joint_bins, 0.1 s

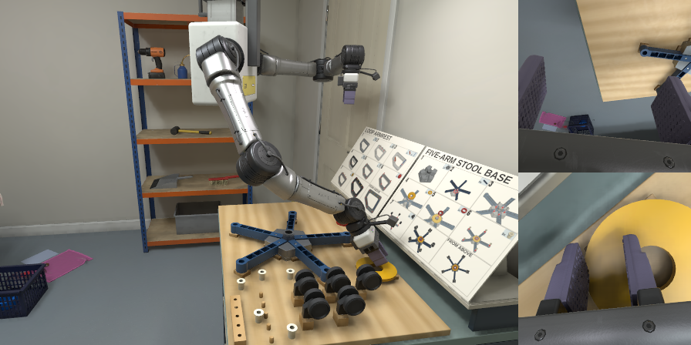R joints 28 32 -57 64 9 -38 -118, 577 -316 872, 61 -10 -79, -17 -99 0, 33. L joints 83 36 -77 112 89 -100 75, 470 130 1311, 0 0 -100, 0 -100 0, 94. Torso joints 599. Base. Camera 383 -1243 1406, -19 94 -29, 98 20 1

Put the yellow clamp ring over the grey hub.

128 130 128 133 129 125 128 0 128 128 128 128 128 128 128 255 128 128 128 128
